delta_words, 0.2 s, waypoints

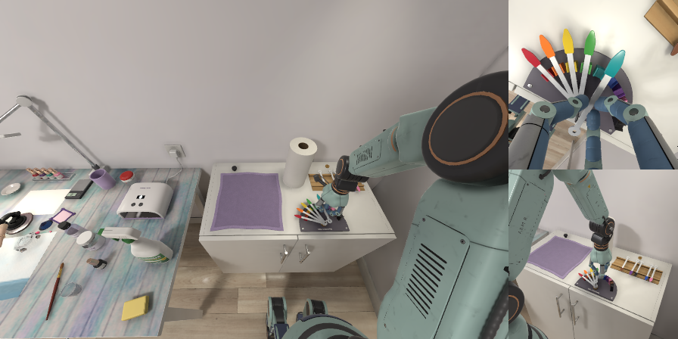R 293 631 326, 0 100 0, 99 0 11, 9, tips 0 -15 147, 8 5 147, -11 6 146. Base. Camera 697, 0 76 65, 100 0 0

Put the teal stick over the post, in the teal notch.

R left 5 down 3 away 8 tipaway 0 close 9t500503499i499496499m501499499 B500500500
